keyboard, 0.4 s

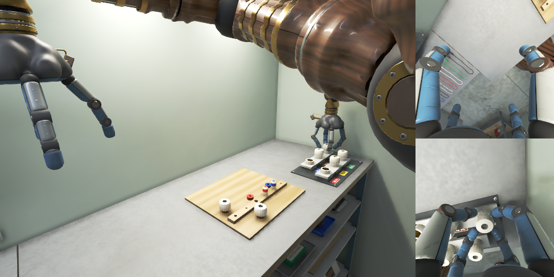R 640 431 1135, 0 100 0, 95 0 -31, 54, tips 0 -37 179, 37 -1 178, 1 37 178, -37 2 178. L -302 110 377, 0 100 0, 76 0 65, 195, tips 0 110 179, 110 0 179, 0 -110 179, -110 0 179. Base. Camera 501, -2 30 95, 100 5 0

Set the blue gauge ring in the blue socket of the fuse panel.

R> r7 index 0 1 0
